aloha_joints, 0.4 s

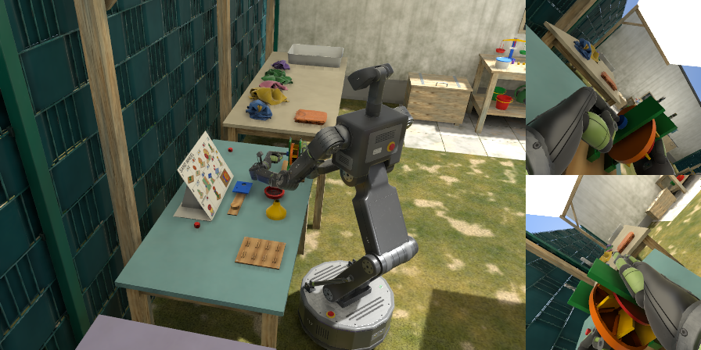R joints 33 0 -82 73 123 92 12, 523 40 132, 94 33 4, 33 -94 -3, 30, tips 56 103 75, 26 143 97, 4 153 102, -17 145 97, -40 123 85. L joints 29 16 -17 48 -57 70 160, 527 86 111, -28 -96 3, -96 28 -6, 0, tips 21 -44 80, 17 -51 125, 6 -44 75, -10 -40 67, -22 -38 60. Torso joints 464. Base. Camera -1195 1392 1282, 71 -48 -52, -55 -84 2
[0.503, 0.278, -0.302, 0.836, -0.994, 1.219, 2.784, 0.00, 0.021, -0.044, 0.080, 0.017, -0.051, 0.125, 0.006, -0.044, 0.075, -0.010, -0.040, 0.067, -0.022, -0.038, 0.060, 0.581, 0.000, -1.438, 1.282, 2.142, 1.613, 0.216, 0.31, 0.056, 0.103, 0.075, 0.026, 0.143, 0.097, 0.004, 0.153, 0.102, -0.017, 0.145, 0.097, -0.040, 0.123, 0.085, 0.464, 0.000, 0.000, 0.000]

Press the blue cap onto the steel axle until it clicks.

[0.512, 0.277, -0.304, 0.827, -0.994, 1.221, 2.784, 0.00, 0.021, -0.044, 0.080, 0.017, -0.049, 0.124, 0.006, -0.043, 0.075, -0.010, -0.040, 0.067, -0.023, -0.038, 0.061, 0.581, 0.009, -1.434, 1.300, 2.140, 1.617, 0.208, 0.31, 0.056, 0.103, 0.074, 0.026, 0.143, 0.097, 0.004, 0.153, 0.102, -0.017, 0.145, 0.098, -0.040, 0.122, 0.086, 0.464, 0.000, 0.000, 0.000]
